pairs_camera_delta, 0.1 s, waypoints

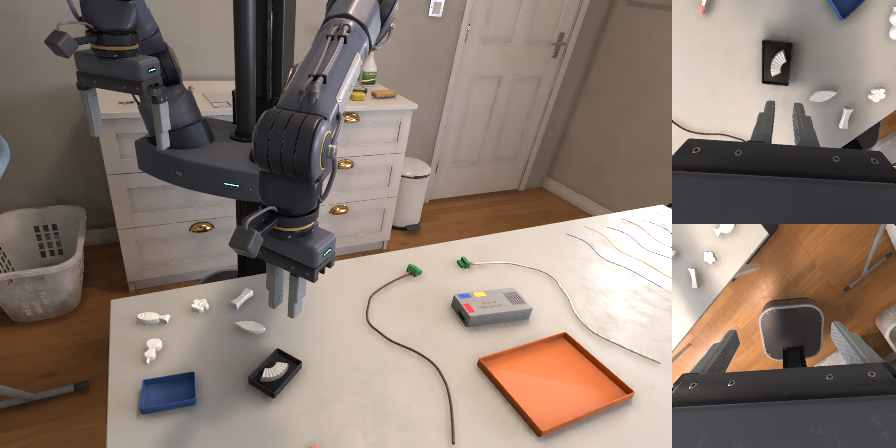R -329 -143 685, -9 86 51, -96 -21 18, 110. L -68 105 579, -9 86 50, -85 -33 40, 21. Camera 488, 9 -86 -51

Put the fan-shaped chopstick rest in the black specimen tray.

R: position x=+0 y=+0 z=+0 rotation rx=-0.1 ry=+0.0 rz=+0.0 | L: position x=+2 y=-28 z=+7 rotation rx=+0.5 ry=-0.2 rz=-0.4 grip=+37
